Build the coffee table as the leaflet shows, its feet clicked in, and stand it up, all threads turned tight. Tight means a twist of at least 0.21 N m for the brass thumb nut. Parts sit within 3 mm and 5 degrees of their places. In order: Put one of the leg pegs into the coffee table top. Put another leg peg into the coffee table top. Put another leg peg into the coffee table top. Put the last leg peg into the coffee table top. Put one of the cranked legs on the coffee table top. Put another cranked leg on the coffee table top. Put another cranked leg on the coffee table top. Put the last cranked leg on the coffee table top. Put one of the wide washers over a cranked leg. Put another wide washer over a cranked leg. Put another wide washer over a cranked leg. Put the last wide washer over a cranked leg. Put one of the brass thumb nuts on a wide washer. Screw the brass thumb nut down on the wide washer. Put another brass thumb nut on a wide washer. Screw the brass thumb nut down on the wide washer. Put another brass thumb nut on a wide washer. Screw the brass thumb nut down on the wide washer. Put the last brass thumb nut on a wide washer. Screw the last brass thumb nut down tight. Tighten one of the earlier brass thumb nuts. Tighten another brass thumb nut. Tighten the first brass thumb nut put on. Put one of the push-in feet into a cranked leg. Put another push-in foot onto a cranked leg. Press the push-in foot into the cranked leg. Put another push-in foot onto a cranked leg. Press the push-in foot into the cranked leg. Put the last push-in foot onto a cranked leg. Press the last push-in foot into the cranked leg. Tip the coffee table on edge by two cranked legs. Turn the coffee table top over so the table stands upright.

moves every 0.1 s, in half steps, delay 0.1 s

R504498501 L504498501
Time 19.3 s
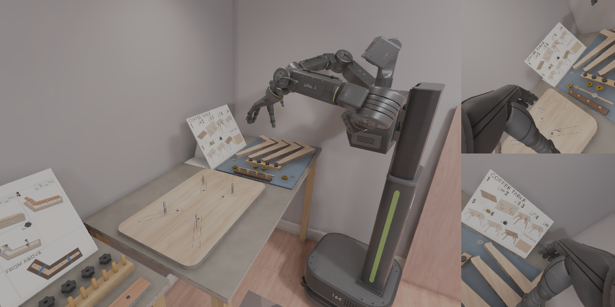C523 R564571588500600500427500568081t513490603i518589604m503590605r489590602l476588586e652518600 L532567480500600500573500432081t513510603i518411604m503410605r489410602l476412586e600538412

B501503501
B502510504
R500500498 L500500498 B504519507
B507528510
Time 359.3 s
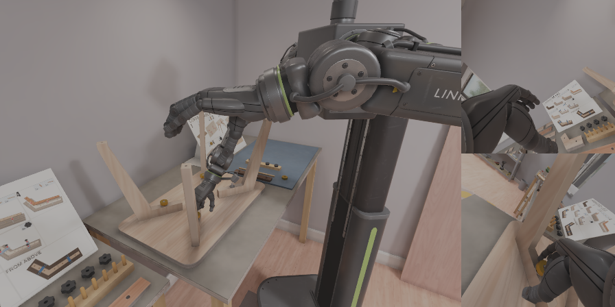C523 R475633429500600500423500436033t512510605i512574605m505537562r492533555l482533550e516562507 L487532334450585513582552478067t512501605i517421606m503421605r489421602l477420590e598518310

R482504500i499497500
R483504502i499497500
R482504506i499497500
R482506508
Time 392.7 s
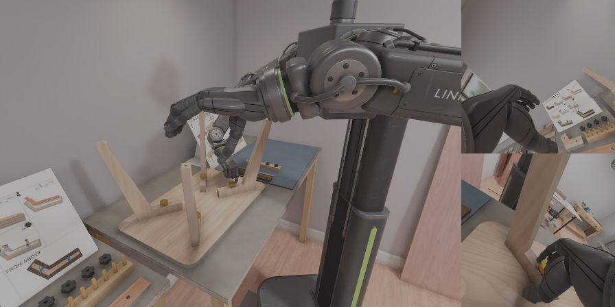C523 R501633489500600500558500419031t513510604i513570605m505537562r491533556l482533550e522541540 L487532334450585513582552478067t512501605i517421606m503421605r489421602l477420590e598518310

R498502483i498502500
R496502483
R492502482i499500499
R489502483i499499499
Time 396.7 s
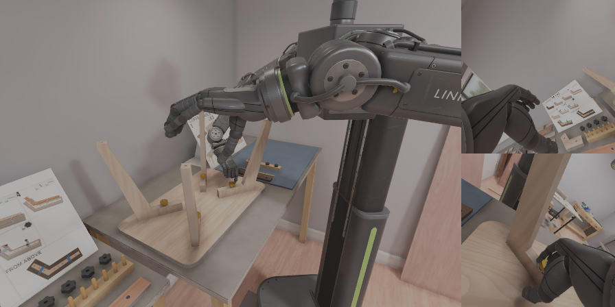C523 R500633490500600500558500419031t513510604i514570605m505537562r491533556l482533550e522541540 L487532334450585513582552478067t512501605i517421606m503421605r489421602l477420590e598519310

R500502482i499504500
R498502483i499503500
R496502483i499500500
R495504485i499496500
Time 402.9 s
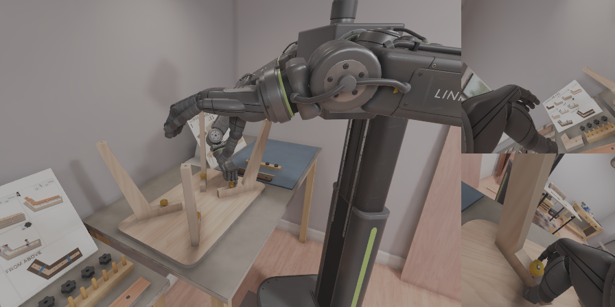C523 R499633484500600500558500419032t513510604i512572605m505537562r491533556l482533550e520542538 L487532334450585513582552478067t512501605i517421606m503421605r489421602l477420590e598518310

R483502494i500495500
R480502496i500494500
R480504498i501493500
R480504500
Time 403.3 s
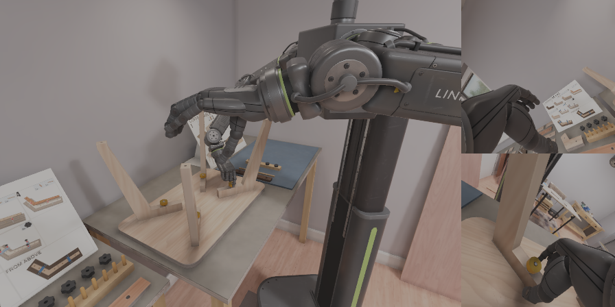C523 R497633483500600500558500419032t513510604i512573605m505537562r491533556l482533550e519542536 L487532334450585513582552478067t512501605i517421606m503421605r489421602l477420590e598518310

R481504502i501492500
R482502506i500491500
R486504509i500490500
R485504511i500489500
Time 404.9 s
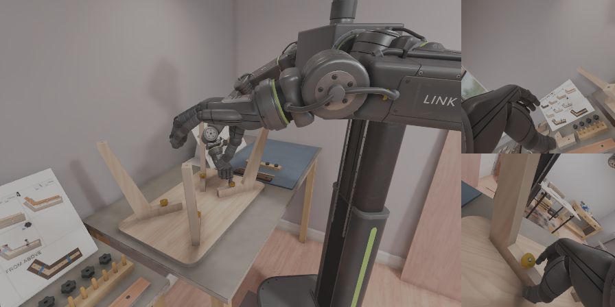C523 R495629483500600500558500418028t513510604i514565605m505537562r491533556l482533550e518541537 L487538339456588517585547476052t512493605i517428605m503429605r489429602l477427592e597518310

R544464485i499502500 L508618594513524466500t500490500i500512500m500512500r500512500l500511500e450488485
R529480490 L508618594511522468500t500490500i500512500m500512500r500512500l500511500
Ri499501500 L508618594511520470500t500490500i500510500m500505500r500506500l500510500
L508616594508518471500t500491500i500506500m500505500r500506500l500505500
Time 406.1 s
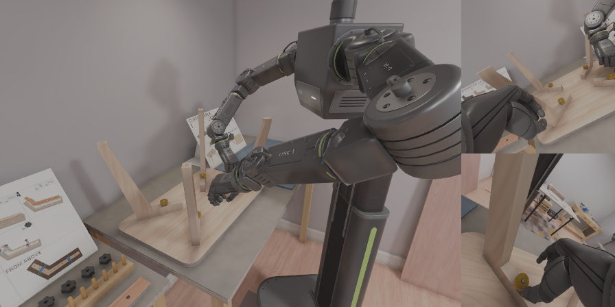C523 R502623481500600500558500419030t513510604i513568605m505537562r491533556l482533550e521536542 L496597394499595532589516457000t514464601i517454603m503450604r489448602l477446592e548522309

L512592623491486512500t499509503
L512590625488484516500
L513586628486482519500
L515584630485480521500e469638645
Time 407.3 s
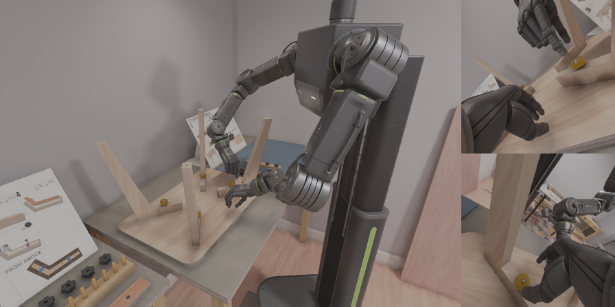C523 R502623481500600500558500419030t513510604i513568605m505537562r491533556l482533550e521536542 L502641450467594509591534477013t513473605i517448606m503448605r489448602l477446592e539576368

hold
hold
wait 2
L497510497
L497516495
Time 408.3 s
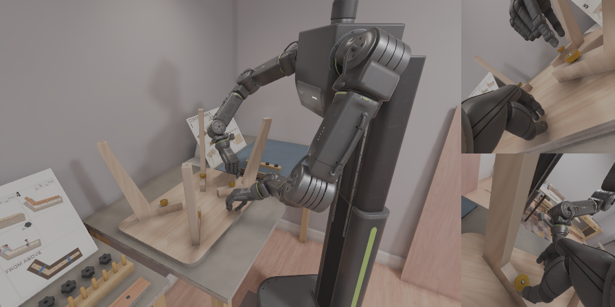C523 R502623481500600500558500419030t513510604i513568605m505537562r491533556l482533550e521537541 L503644450467594509591534477009t512469603i517448606m503448605r489448602l477446592e542578370

Lt501508502
Lt500510503
Lt500512503
Lt500513503
Rt500499500i500502500m500500501 Lt500514503
Rt500494501i502507501m499501512 Lt500515503
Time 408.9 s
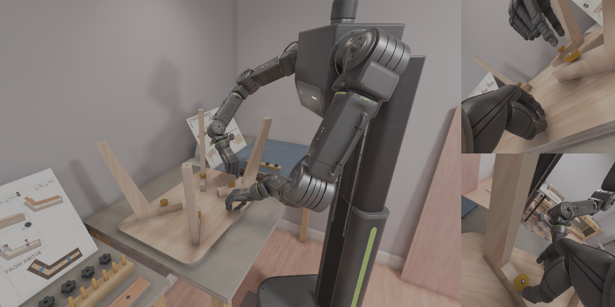C523 R502623481500600500558500419030t513510604i513569605m505537562r491533556l482533550e521537541 L502644450467594509591534477007t513468603i517448606m503448605r489448602l477446592e542578371

Rt500487501i504514501m499510529 L497514495498500500500t500516504
Rt500483499i505516499m499535539 L497514495t500517504
Rt500486498i505513498m501545530 Lt500518504
Rm501538513 Lt500519503
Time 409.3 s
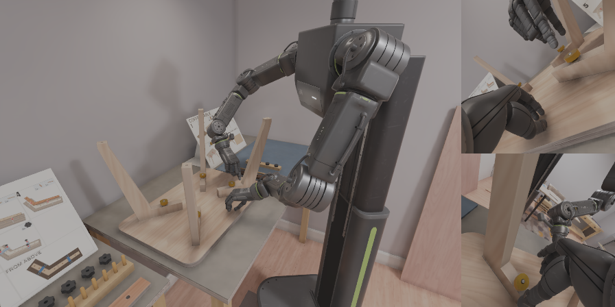C523 R502623481500600500558500419062t513496605i517584606m504556599r491533556l482533550e521537541 L502644450467594509591534476007t513468603i517448606m503448605r489448602l477446592e542578371

Rt500496499i502504499m501524502 Lt500520503
Lt501521503
Ri501498501m500502500 Lt501522503
R496504499500488500500t500505501i500491501m500491499 L497518493t501523503
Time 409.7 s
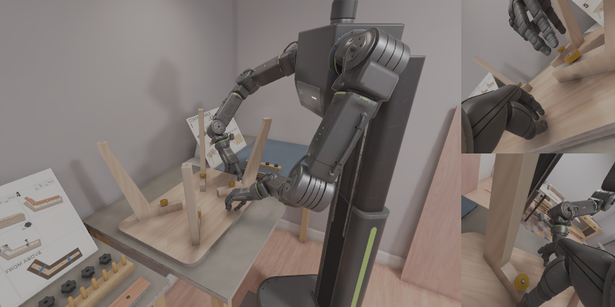C523 R502623481500600500558500419081t513490603i520589604m505588606r491533556l482533550e521537541 L502644450467594509591534477008t513469603i517448606m503448605r489448602l477446592e542578371

R494504499500468500500t500511501i500488501m500489500 L499520494t501524503
R494504501500452500500t500512501i500489500m500489500 L499522494t500525503
R492502498500444498500t500512500i500490500m500488500
R492502500500440498500t500511500i500489500m500488500 Lt500527503
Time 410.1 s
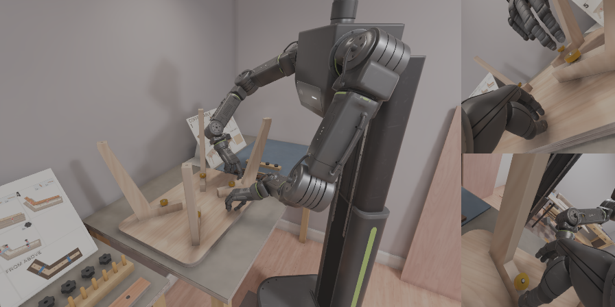C523 R502623481500600500572500431062t513501605i520576605m505576605r491533556l482533550e519537539 L502644450467594509591535477008t513469603i517448606m503448605r489448602l477446592e542578371

R492504500500440498500t500510500i500496500m500495500e478494481 L497522495t500528503
R494512501502444500500t500505500i500496500m500496500e479494481 Lt500529502
R494522501502450500500t500504500i500497500 Lt501530502
R494532501502464500500t500502500i500498500r500501499 Lt501530502
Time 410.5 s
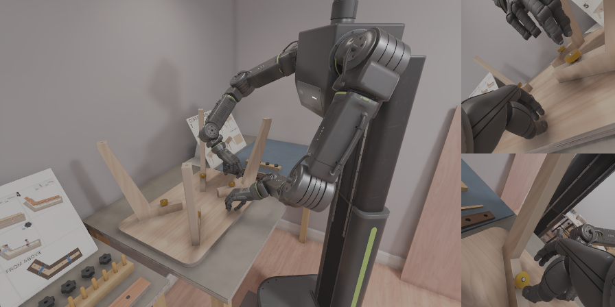C523 R501624482500600500593500463043t513511605i520567606m505567605r491533556l482533550e512539531 L502644450467594509591535477009t513470603i517448606m503448605r489448602l477446592e542578371

R494538499t500507499i500496499m500495499r500500498l500501499 Lt501530502
R496532499t500501500i500499500m500499500r500501500l500500501 Lt501530502
R496520499m500501500l500500501 Lt501531502
Rr500500501
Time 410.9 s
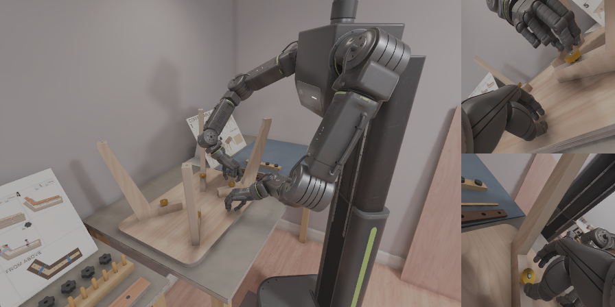C523 R501629482500600500596500471038t513514604i520565605m505565605r491534555l482533550e511541528 L502644450467594509591534477010t512470603i517448606m503448605r489448602l477446592e542578371

hold
Lt502531502
hold
hold
Lt502532502
hold
R494504499
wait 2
R497504497 Lt502532502
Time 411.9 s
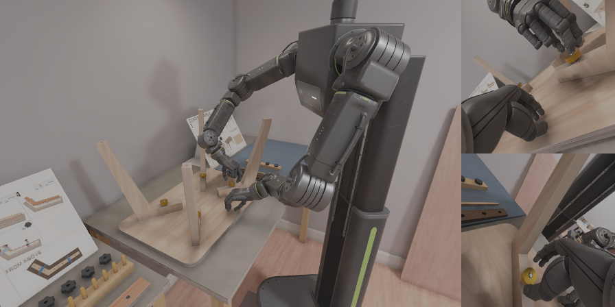C523 R501629482500600501596500471040t513513605i520565606m505566605r492534556l482533550e511541528 L502644450467594509591535477010t513471603i517448606m503448605r489448602l477446592e542578371

hold
Lt503533502
R496506499
R496516499
R496524499 Lt503532502
R496530499
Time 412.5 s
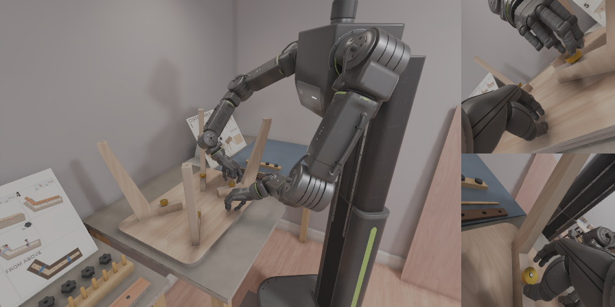C523 R501630482500600501596500471040t513513605i520565606m505566605r492534556l482533550e511542528 L502643450467594509591535477010t513471603i517448606m503448605r489448602l477446592e541578371

R496530499 L501522494
R496522499
Lt503533501
hold
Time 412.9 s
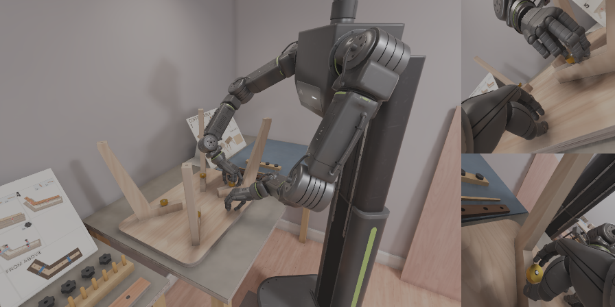C523 R501634482500600501596500471040t513513605i520565606m505566605r492534556l482533550e511544526 L502643450467594509591535477011t513471604i517448606m503448605r489448602l477446592e541578371

hold
Rt500501500i500499500
Rt500506500i500494500m500495500
hold
Rt500505500i500494500m500495500
Rt500505500i500494500m500495500
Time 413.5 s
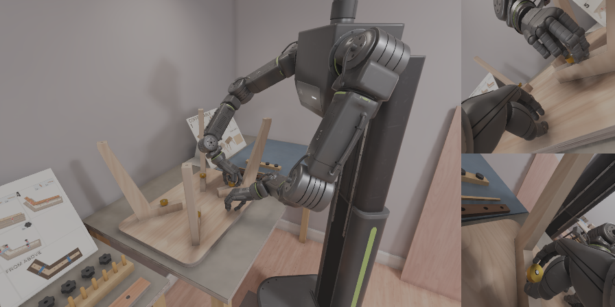C523 R501634482500600500596500471032t513517605i520561606m505562605r492534556l482533550e511544526 L502643450467594509591535477011t513471604i517448606m503448605r489448602l477446592e541578371

Rt500504500i500494500m500495500
Rt500505500i500498500m500495500
Rt501510497i499494498m500496498r500500499l500500499
Rt503527490i498485495m500488495r500500498l500500498
Rt504534485i498481493m500485493r500500497l501500498 Lt503532501
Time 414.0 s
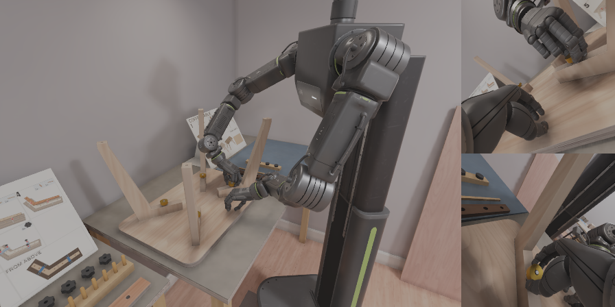C523 R501634482500600500596500471022t513522604i520557606m505557605r492534555l482533549e511544526 L502643450467594509591535477011t513471604i517448606m503448605r489448602l477446592e542578371

Rt504532486l501500498
Rt504532486i497481493m499485494r500500498l501501498
Rr500500498
Rt504532485i496481493m499484493r500500498l500500498
Rt505533484r500500498l500500498 Lt502531502
Rt506536482i496480492m501483492r500500498
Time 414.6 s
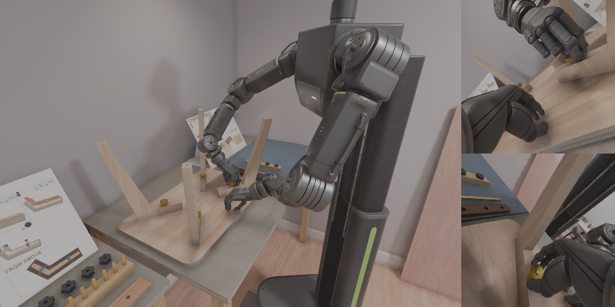C523 R501634482500600501596500471020t512523604i521555605m504557605r492534552l482534546e511544526 L502644450467594509591535477011t513472603i517448606m503448605r489448602l477446592e542578371

Rt506537480i495479491m501482491r500500498l500500498
R497504497498502500500t507542474i495475489m500479489r500501498
R497504497498512500500l500501498
R497502497500524500500t506540478i498476490m499481491r500501498
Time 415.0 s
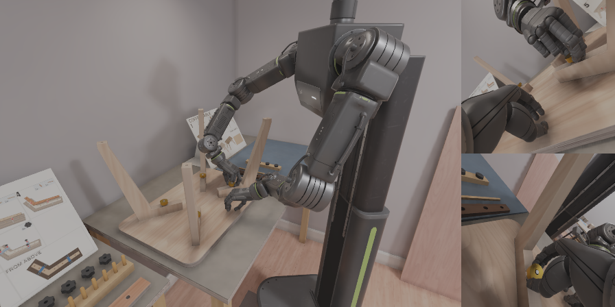C523 R501634482500600500596500470021t512523604i519556605m507557604r492534549l482533544e511544526 L502644450467594509591535477011t513472603i517448606m503448605r489448602l477446592e542578371

R498502500500534498500t507541477m496480491
R498504502500540498500t508543474i493476489m496479490r500501499l500501499
R498502500500540500500t509540477i490485493m497480490e526488542 Lt502530502
R499502496500540500500t511541476i491484492m501480490
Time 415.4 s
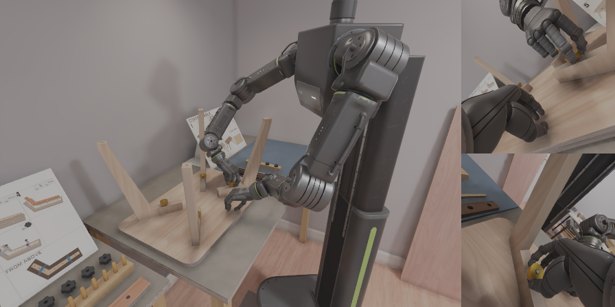C523 R501634482501600500588500452016t509524604i525550604m503556605r492535547l482535543e514545529 L502644450467594509591534477011t513472603i517448606m503448605r489448602l477446592e542578371

R497502493500538500500t512542474i493480491m502479489r499501499
R497502493500534500500i493479490 Lt503529502
R497502495500530500500
R497504495498526500500 Lt502528503
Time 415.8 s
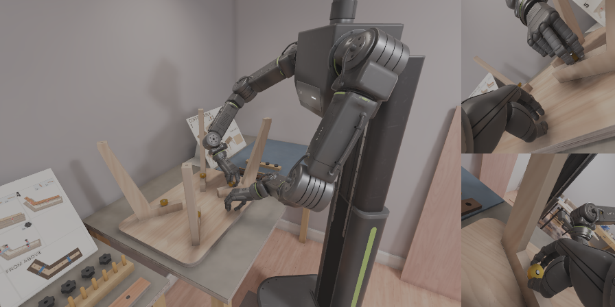C523 R501634482500600500576500435018t511524604i522553605m504556605r491536547l482535542e516544533 L502644450467594509591535477011t513471602i517448606m503448605r489448602l477446592e541578371

R497504495498524500500 L501522494
R497502495500522500500t512542474i493477489 Lt502527503
R497502495500522500500
R497502495500522500500 Lt502527503
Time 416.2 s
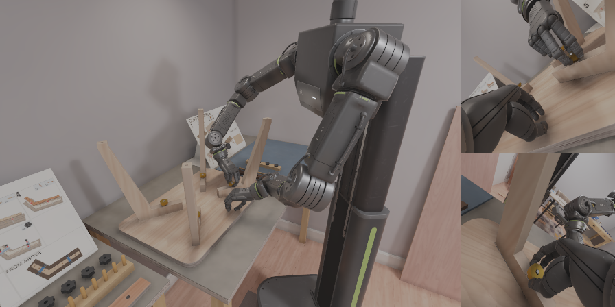C523 R501634482500600500566500425018t510524604i523552605m504556605r491536547l482535542e519544535 L502644450467594509591535477010t513471603i517448606m503448605r489448602l477446592e542578371

R497504495500524500500
R497504495500524500500 Lt502527503
R497502495500524500500 Lt502526503
R497502495500522500500
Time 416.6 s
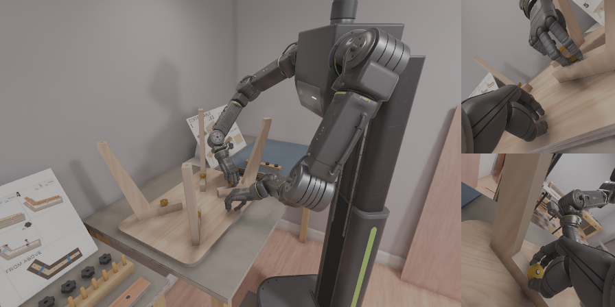C523 R501634482500600500556500417018t510524604i523552605m504556605r491536547l482535542e521544537 L502644450467594509591534477010t513470603i517448606m503448605r489448602l477446592e542578371

R497502495500518500500t513542473i494476488e517486524
R495502495500514500500
R495502495500510500500 Lt502526503
R495502495500510500500
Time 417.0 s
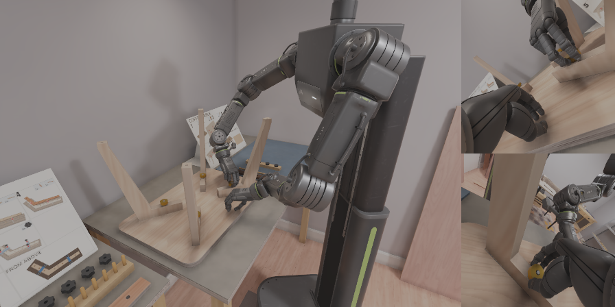C523 R501634482501600500548500412019t510524604i521553605m503557605r491536547l482535542e522543539 L502644450467594509591534477009t513470602i517448606m503448605r489448602l477446592e542578371

Lt502525504
R493502494500510502500t514543473
R493502494500510502500
R493502494500510500500
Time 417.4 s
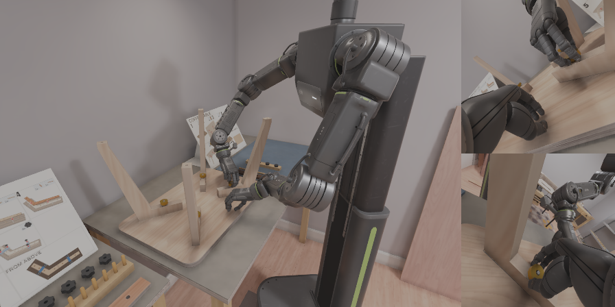C523 R501634482500600500545500410019t510523604i521553605m503557605r491536547l482535542e522543539 L502644450467594509591534477009t513469603i517448606m503448605r489448602l477446592e542578371

R493504494500508500500
R493504494500510500500 Lt502526503
R493502494500510500500t515543472 Lt502527503
R493502494500510500500
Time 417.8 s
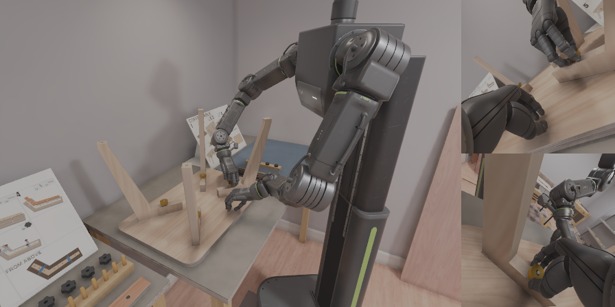C523 R502634482501600500540500408019t510523604i521553605m503556605r491536547l482535542e523542540 L502644450467594509591534476009t513469603i517448606m503448605r489448602l477446592e542578371

R493502494500510500500 Lt501528502
R497504497500498500500
Lt501529502
hold
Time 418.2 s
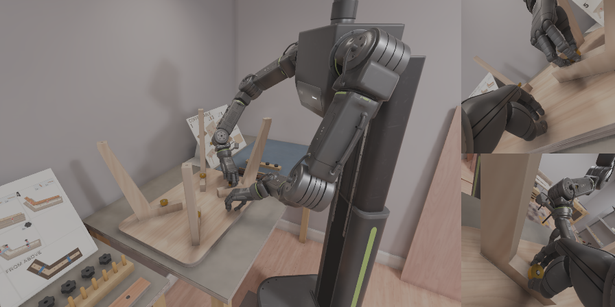C523 R502634482501600500540500408019t510523604i521553605m503556605r491536547l482535542e523542540 L502644450467594509591534477009t513470603i517448606m503448605r489448602l477446592e542578371

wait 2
Rt512533485i496482493m501484493 Lt501527503
R497502497t504511497i499495498m501495498
Rt500499500i500501500m500501500
Rt500499500i500501500m500501500
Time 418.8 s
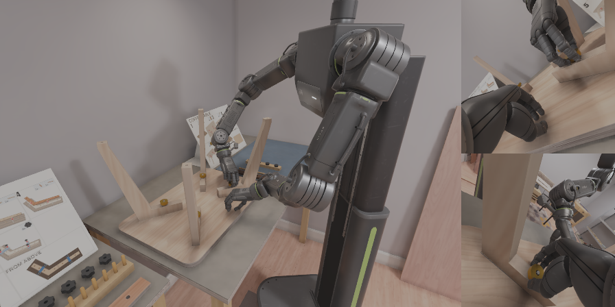C523 R501634482501600500541500409021t510522604i522554605m503558605r491536547l482535542e523542540 L502644450467594509591534477010t513470603i517448606m503448605r489448602l477446592e542578371

Rt501499500i499502500m500502500 Lt501526503
Rt501499500i499502500m500502500
Rt502494500i499506500m500506500r500500501l500500501
Rt502489500i499511500m501510500r500499503l501498502 Lt501525503
